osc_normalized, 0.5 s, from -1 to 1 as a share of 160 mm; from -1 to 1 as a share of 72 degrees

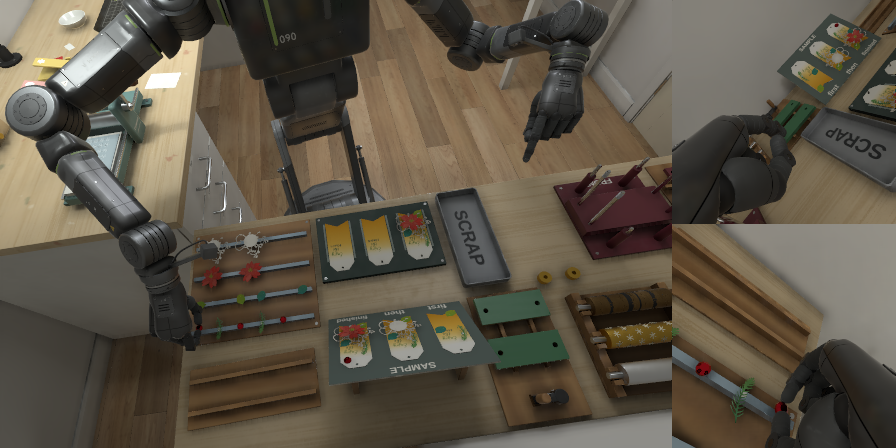R 515 -394 29, 2 0 -100, 99 -16 2, 3, tips 18 33 106, 18 57 108, 7 43 69, -10 41 62, -22 40 56. L 391 382 163, 23 -16 -96, -80 54 -28, 0, tips 33 -78 94, 29 -110 122, 6 -40 64, -10 -38 59, -22 -38 55. Base. Camera 786 -104 747, -50 6 -86, 28 96 -9

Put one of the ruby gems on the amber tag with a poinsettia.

[-0.041, 0.673, 0.094, -0.004, 0.004, 0.000, 0.97, 0.000, 0.000, 0.000, 0.000, 0.000, 0.000, 0.000, 0.000, 0.000, 0.000, 0.000, 0.000, 0.000, 0.000, 0.000, -0.002, 0.001, 0.000, 0.000, 0.000, 0.000, 1.00, 0.000, 0.000, 0.000, 0.000, 0.000, 0.000, 0.000, 0.000, 0.000, 0.000, 0.000, 0.000, 0.000, 0.000, 0.000, 0.000, 0.000, 0.000]
